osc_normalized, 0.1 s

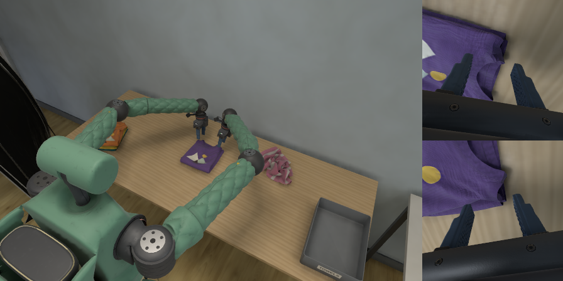R 964 -36 75, -20 12 -97, 98 0 -20, 54. L 965 115 72, -20 -11 -97, 98 -1 -20, 54. Base. Camera -180 -585 1332, 63 34 -70, 49 -87 1

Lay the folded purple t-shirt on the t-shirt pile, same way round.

[-0.001, 0.002, 0.002, 0.000, 0.000, 0.000, 0.07, 0.000, 0.000, 0.000, 0.000, 0.000, 0.000, 0.08, 0.000, 0.000, 0.000]
